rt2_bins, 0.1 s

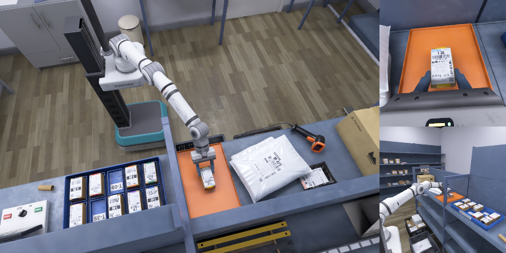R 432 -814 43, 5 -66 -75, -100 -8 0, 57. Base. Camera 315 -1120 1112, 6 47 -88, 99 -16 -1

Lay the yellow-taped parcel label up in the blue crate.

0 128 130 138 128 128 128 134 128 128 128
